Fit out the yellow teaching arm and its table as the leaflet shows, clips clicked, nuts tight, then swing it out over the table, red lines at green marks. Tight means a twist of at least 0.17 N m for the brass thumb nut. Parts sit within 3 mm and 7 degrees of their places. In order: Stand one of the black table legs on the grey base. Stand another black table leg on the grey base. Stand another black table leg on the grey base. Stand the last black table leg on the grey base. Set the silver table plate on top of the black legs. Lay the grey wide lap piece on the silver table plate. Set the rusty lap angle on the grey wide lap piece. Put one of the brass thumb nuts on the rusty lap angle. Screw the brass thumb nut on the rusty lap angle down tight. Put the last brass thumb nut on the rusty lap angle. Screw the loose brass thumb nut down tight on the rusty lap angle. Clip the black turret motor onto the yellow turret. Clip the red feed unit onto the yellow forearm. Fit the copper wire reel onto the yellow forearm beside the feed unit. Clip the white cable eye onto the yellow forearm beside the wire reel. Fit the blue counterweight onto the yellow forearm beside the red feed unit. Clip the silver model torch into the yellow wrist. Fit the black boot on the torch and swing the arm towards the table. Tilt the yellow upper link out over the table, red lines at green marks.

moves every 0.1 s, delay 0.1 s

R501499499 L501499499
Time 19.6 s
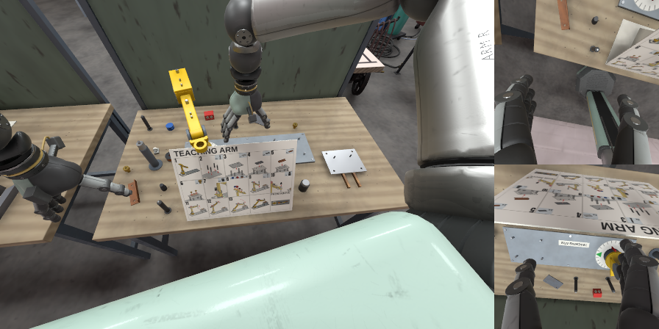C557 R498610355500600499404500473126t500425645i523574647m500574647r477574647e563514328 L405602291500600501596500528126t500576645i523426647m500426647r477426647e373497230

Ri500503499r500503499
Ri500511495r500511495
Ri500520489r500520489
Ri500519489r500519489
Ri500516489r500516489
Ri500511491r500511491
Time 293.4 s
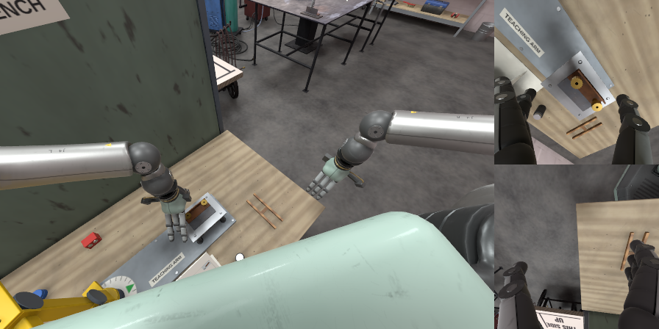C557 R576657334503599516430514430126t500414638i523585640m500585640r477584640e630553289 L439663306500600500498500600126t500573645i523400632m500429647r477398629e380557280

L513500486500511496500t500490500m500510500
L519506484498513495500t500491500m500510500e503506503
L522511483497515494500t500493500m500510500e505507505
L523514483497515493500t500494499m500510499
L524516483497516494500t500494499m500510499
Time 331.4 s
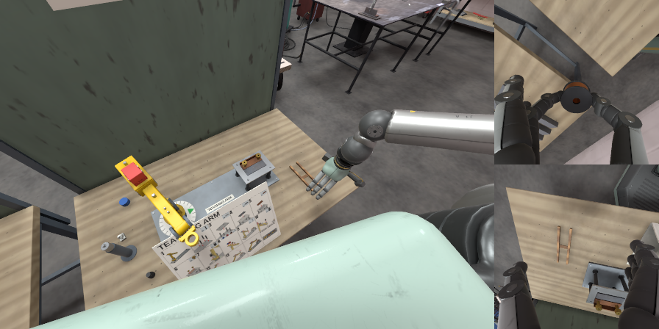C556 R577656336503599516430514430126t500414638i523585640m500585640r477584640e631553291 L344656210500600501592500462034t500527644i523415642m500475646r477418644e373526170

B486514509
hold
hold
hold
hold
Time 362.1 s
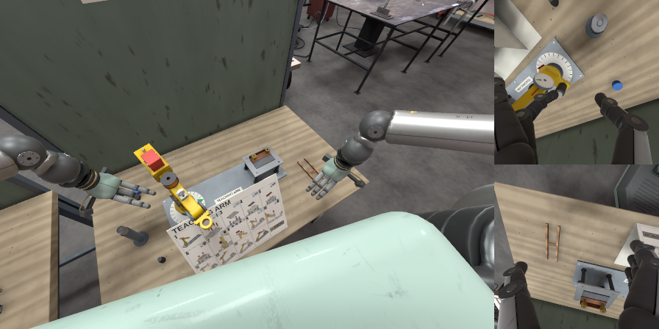C557 R576657334503599516430514430126t500414638i523585640m500585640r477584640e631553289 L389654318514598513402512518057t500538645i523398629m500463647r477397629e357548245

L470538528504479505500
L470537531504479505500
L471535534504481505500e517524530
L472535534505482505500e521524534
L473535534505484505500e525527534
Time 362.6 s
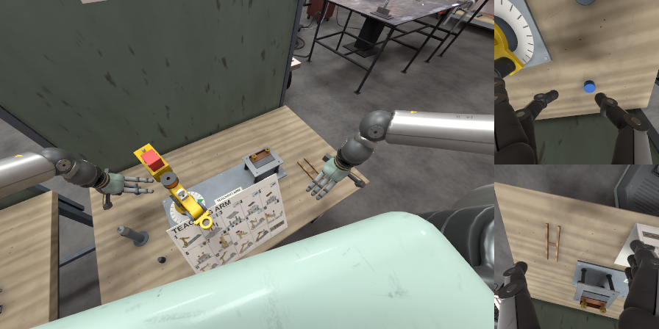C557 R576657334503599516430514430126t500414638i523585640m500585640r477584640e631553289 L371675334498598521402503479057t500538645i523398629m500463647r477397629e364561258

L478532530504488504500e526531528
L484529524503492502500e527531526
L490524516502496501500e525526520
L495520509
L499513504
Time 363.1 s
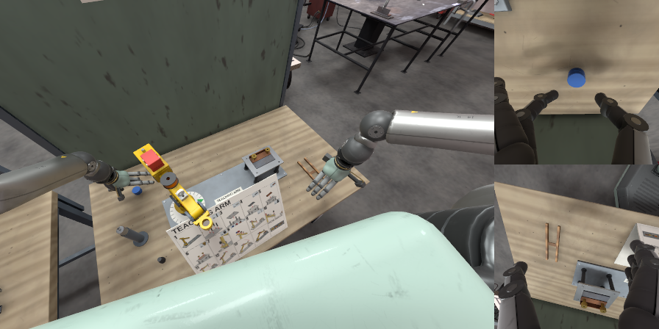C557 R576657334503599516430514430126t500414638i523585640m500585640r477584640e631553289 L359693348489596525408499460057t500538645i523398629m500463647r477397629e377576272

L500505501
hold
L500498499
hold
hold
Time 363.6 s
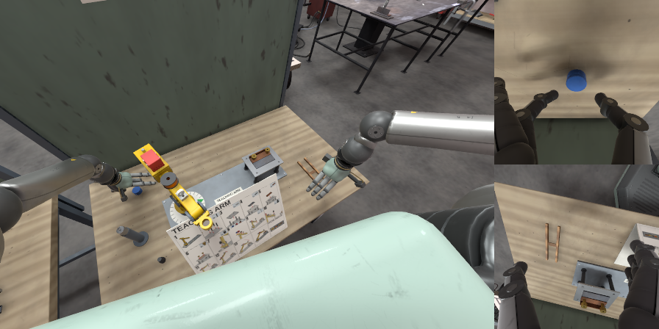C557 R576657334503599516430514430126t500414638i523585640m500585640r477584640e631553289 L358697350488596525408499460057t500538645i523398629m500463647r477397629e380579274

hold
hold
L501499499
hold
hold
L500499499
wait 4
L500505500500499500500
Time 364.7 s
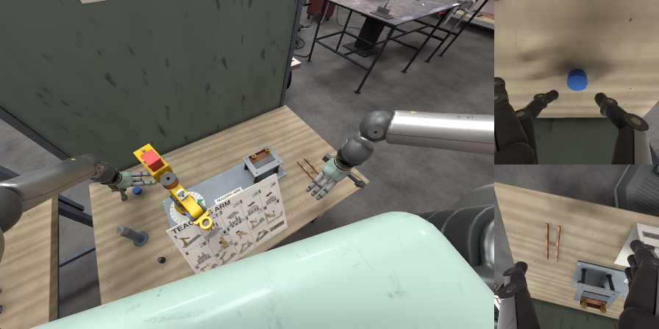C557 R576657334503599516430514430126t500414638i523585640m500585640r477584640e631553289 L358697350488596525408499460057t500538645i523398629m500463647r477397629e380579274

L499512500t500498500m500502500
L500516500t500495500m500505500
L500516499t500491500m500509500
L501515499t500489500m500511500
L500512499t500488500m500511500
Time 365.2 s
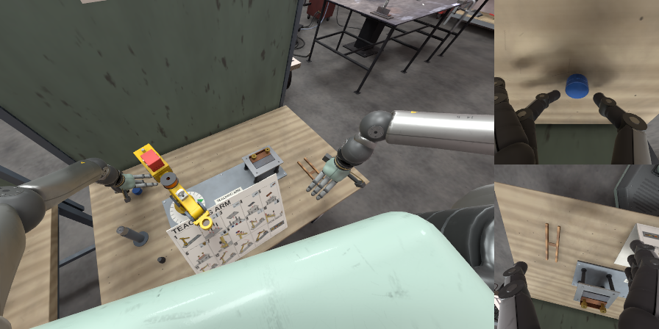C557 R576657334503599516430514430126t500414638i523585640m500585640r477584640e631553289 L358703350488596525409499459049t500534645i523398629m500468647r477397629e385586276

L500507498t500496500m500506499r500501501
Lt500488496i500504503m500519493r500504504
Lt500478491i500506505m500534484r500506505
Lt500472487i500506505m500541478r500506505
Lt500473488i500506505m500540479r500506505
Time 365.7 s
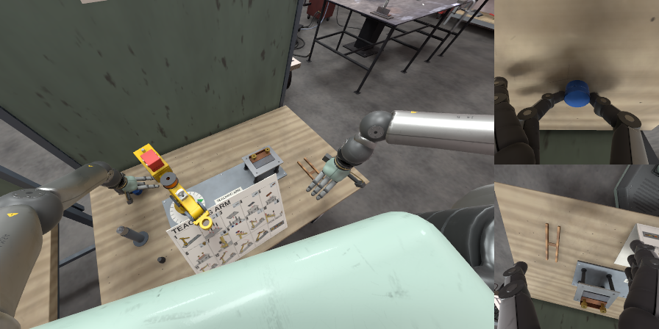C557 R576657334503599516430514430126t500414638i523585640m500585640r477584640e631553289 L358707351488596525409499459033t500527644i523401632m500476646r477400632e389590277

Lt500472488i500506505m500541478r500506505
L500494499t500473489i500507505r500507505
L500489499i500507504
L500482499
L501478498i500506503m500542478r500504502
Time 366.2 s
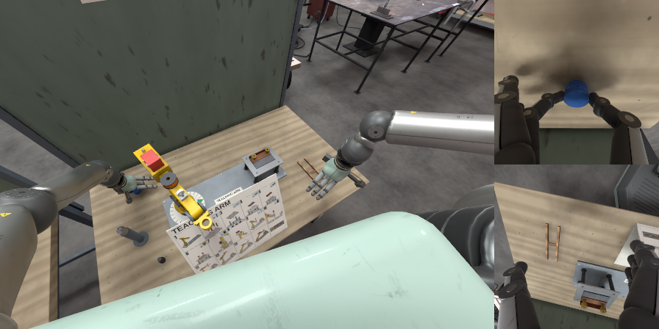C557 R576657334503599516430514430126t500414638i523585640m500585640r477584640e631553289 L358705350488596525409499459032t500525644i523411640m500476646r477410639e387587276

L500478498i500507504r500504502
L500482499i500507504r500505503
L500488499i500506503r500505503
hold
hold
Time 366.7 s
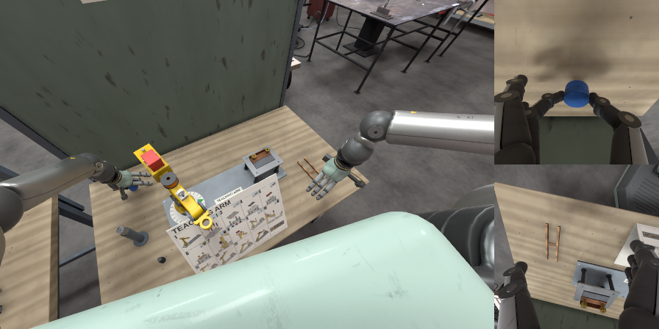C557 R576657334503599516430514430126t500414638i523585640m500585640r477584640e631553289 L358696351488596525409499459032t500525644i523420644m500476646r477416643e380579274

hold
L504491492501507499500
L510481485503514499500
L515466482504521499500e469465475
L520453483504527499500e471460473
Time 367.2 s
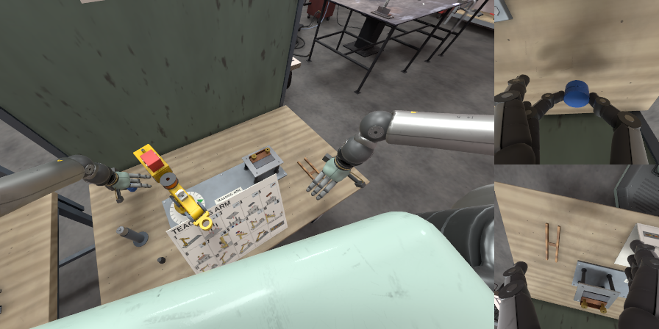C557 R576657334503599516430514430126t500414638i523585640m500585640r477584640e631553288 L361690346493595529404501473032t500525644i523422645m500476646r477418644e374574268

L521445488503531500500e476464472
L520443493503532501500e482471476
L520442498502532501500e489472482
L520441500501532501500e494468491
L519443501501532502500e499467497
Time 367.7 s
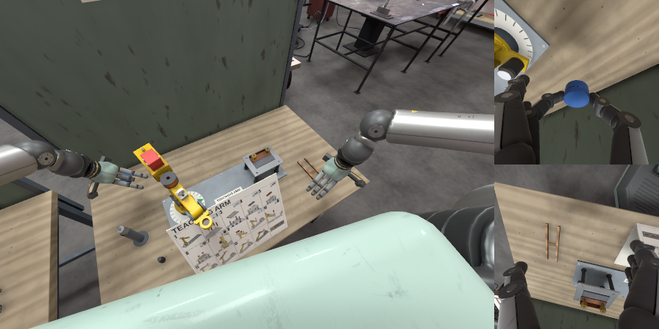C557 R576657334503599516430514430126t500414638i523585640m500585640r477584640e631553289 L373660343510594534405499531032t500525644i523422645m500476646r477418644e361555254

L520444501501532502500
L521444501500532502500
L522442502499532503500e507476509
L524442503499533503500e511474514
L525444502499532502500e516469519
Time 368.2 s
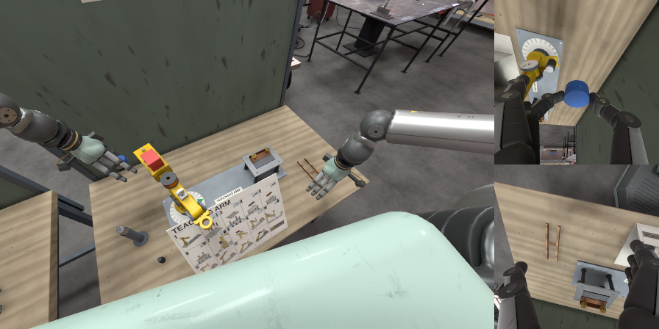C557 R576657334503599516430514430126t500414638i523585640m500585640r477584640e631553289 L385629343523594524440494579032t500525644i523422645m500476646r477418644e362539253

L528444502498532502500
L531446501497531502500
L534450499497529502500
L536456497497527502500
L534468495497523502500
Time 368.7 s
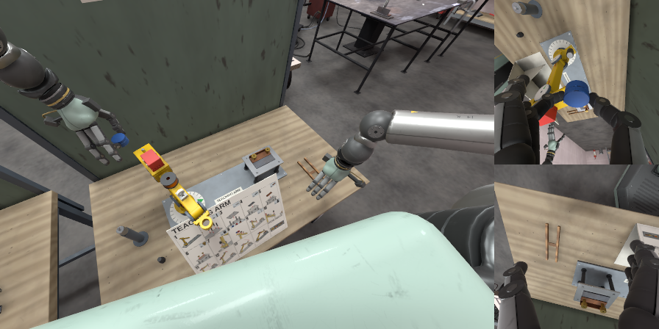C557 R576657334503599516430514430126t500414638i523585640m500585640r477584640e631553289 L401601343527596506493496600032t500525644i523422645m500476646r477418644e372521262

L531481494497519501500
L522494493498512500500
L514501494499506500500
L505503496
hold
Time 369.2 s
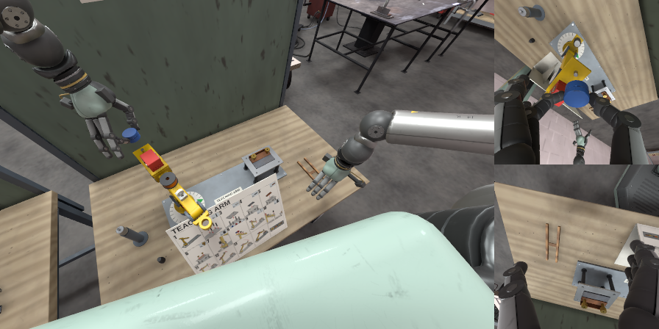C557 R576657334503599516430514430126t500414638i523585640m500585640r477584640e630553289 L414595340525597496519500598032t500525644i523422645m500476646r477418644e381513269

hold
hold
hold
hold
L500499498
hold
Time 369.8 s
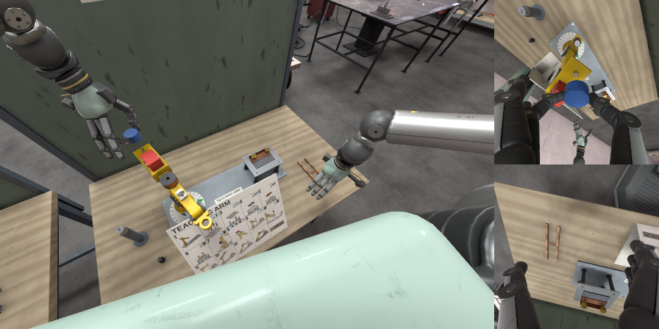C557 R576657334503599516430514430126t500414638i523585640m500585640r477584640e631553289 L414596340526597496518500598032t500525644i523422645m500476646r477418644e381514269

hold
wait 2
L499506496502500500500
L499513495503500501500
L498517495502500501500e495506499
L499517497
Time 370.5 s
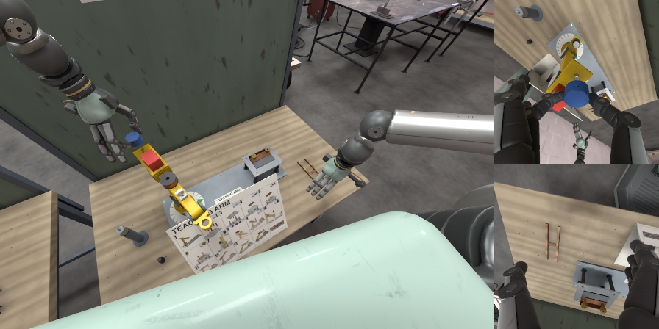C557 R576657334503599516430514430126t500414638i523585640m500585640r477584640e631553289 L414600339525597498518497598032t500525644i523422645m500476646r477418644e379515268

L500514498
L500510499
L500507499
L500504498
L501503497
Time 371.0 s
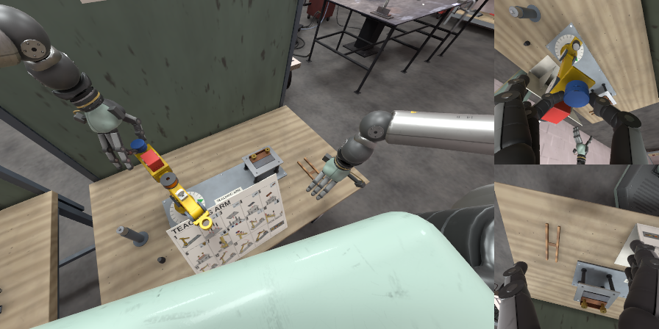C557 R576657334503599516430514430126t500414638i523585640m500585640r477584640e631553289 L414607339525597498518497598032t500525644i523422645m500476646r477418644e378518268

L501503497
L500503498
L499503499
L499503499
L499502498
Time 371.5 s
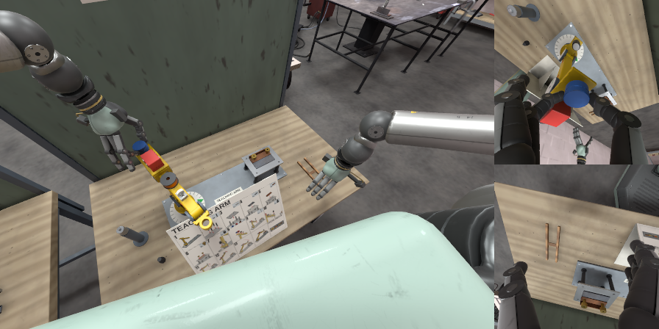C557 R576657334503599516430514430126t500414638i523585640m500585640r477584640e630553289 L414608339525597498518497598032t500525644i523422645m500476646r477418644e377519269

hold
hold
hold
hold
L499502498
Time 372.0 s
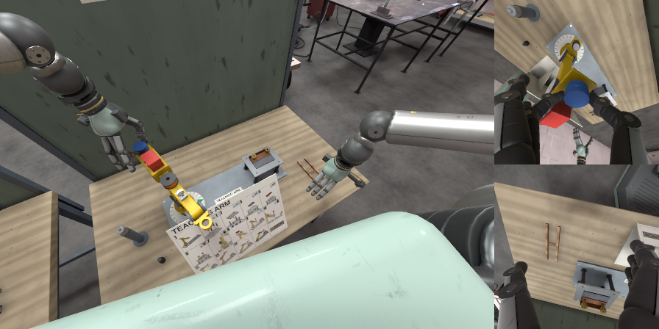C557 R576657334503599516430514430126t500414638i523585640m500585640r477584640e630553289 L414609339525597498518497598032t500525644i523422645m500476646r477418644e377520269

L499506498
L499508497
L499508497
L500511496
L500513496500500500500
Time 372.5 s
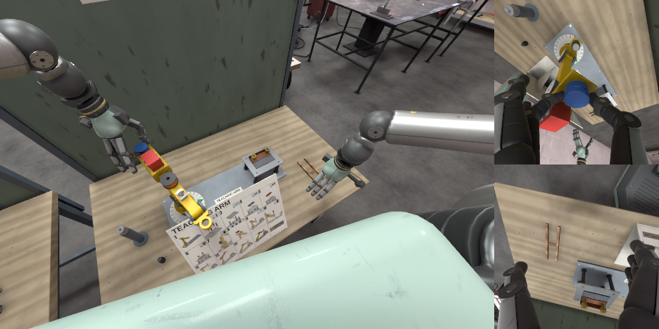C557 R576657334503599516430514430126t500414638i523585640m500585640r477584640e630553289 L414611339525597499518496598032t500526644i523422645m500476645r477418644e376521269

L499513496
Lm500540480
hold
hold
hold
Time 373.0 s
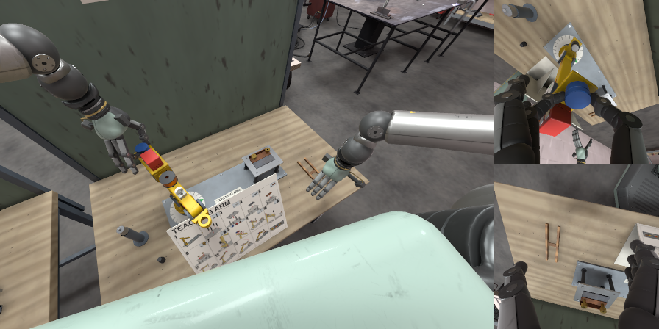C557 R576657334503599516430514430126t500414638i523585640m500585640r477584640e630553289 L414612340525597499518496598032t500527644i523422645m500478644r477418644e376522269

hold
L501503496
L501499496
L501496496
L501493497
L500492497
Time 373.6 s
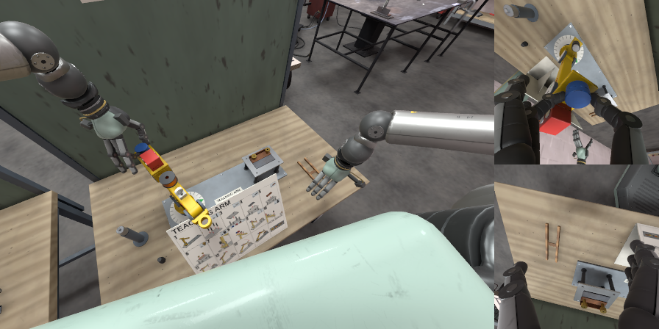C557 R576657334503599516430514430126t500414638i523585640m500585640r477584640e631553289 L414611339525597498518497598032t500527644i523422645m500478645r477418644e377521269

L499494498
hold
hold
hold
hold
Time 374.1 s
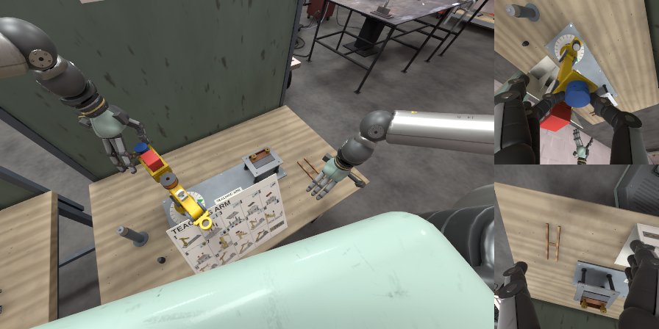C557 R576657334503599516430514430126t500414638i523585640m500585640r477584640e631553288 L414610339525597498518497598032t500527644i523422645m500477645r477418644e377521268

L499498498t500485496m500522492
L499499498t500499500m500501500
Lt500501500m500499500
L498500499
Lt500500499
L499499498m500500499
L500495498t500504500i500498499m500496500r500499499
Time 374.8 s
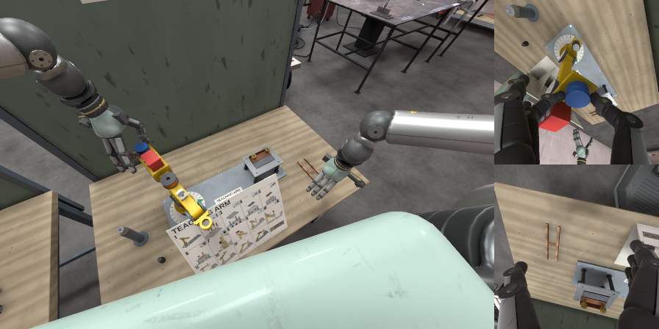C557 R576657334503599516430514430126t500414638i523585640m500585640r477584640e630553289 L414610339525597499518497598037t500530644i523422645m500475646r477418644e377521269

L499490499t500509500i500487493m500490500r500489493
L499482498i500484491m500491501r500487492
L500476498t500504501i500483489r500487491
L500476498i500488491r500489491
L500479499i500492493r500492493
